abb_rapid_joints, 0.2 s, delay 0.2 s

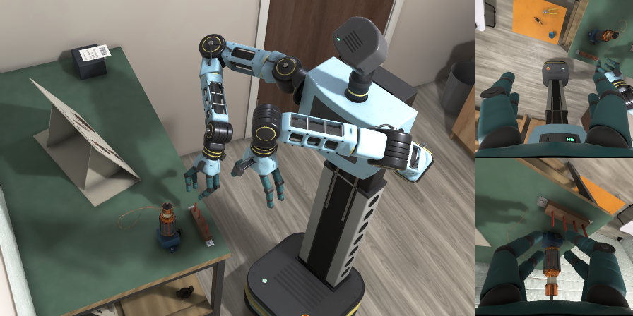R joints 63 78 -86 133 49 -60 -35, 427 -252 130, 43 8 -90, -17 99 0, 32, tips 19 -24 131, 19 24 131, -19 24 131, -19 -24 131. L joints 137 7 -117 63 -40 97 -42, 482 31 476, 0 0 -100, 0 -100 0, 112, tips 19 66 131, 19 -66 131, -19 -66 131, -19 66 131. Torso joints 816. Base. Camera 1221 624 1631, -49 -45 -75, -73 68 7
T_ROB_R: MoveAbsJ [62.8,78.3,-86.5,132.7,48.6,-60.4,-35.4], vmax, fine, tool0;
T_ROB_R: g_MoveTo 31.9;
T_ROB_R: Set_thumb [18.6,-23.9,131.0];
T_ROB_R: Set_index [18.6,24.3,131.3];
T_ROB_R: Set_middle [-18.6,24.3,131.3];
T_ROB_R: Set_ring [-18.6,-24.2,131.3];
T_ROB_L: MoveAbsJ [137.4,6.7,-116.6,63.3,-40.5,97.2,-41.7], vmax, fine, tool0;
T_ROB_L: g_MoveTo 111.7;
T_ROB_L: Set_thumb [18.6,66.1,131.0];
T_ROB_L: Set_index [18.6,-66.1,131.0];
T_ROB_L: Set_middle [-18.6,-66.1,131.0];
T_ROB_L: Set_ring [-18.6,66.1,131.0];
Set_torso [816.5];
Set_base [0.0,0.0,0.0];

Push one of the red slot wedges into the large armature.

T_ROB_R: MoveAbsJ [60.1,85.0,-88.2,116.7,92.8,-37.7,-122.7], vmax, fine, tool0;
T_ROB_R: g_MoveTo 16.9;
T_ROB_R: Set_thumb [18.6,-19.2,129.9];
T_ROB_R: Set_index [18.6,16.5,129.7];
T_ROB_R: Set_middle [-18.6,16.5,129.7];
T_ROB_R: Set_ring [-18.6,-16.4,129.7];
T_ROB_L: MoveAbsJ [137.2,6.6,-116.7,62.9,-40.5,97.3,-41.9], vmax, fine, tool0;
Set_base [0.2,0.0,0.0];
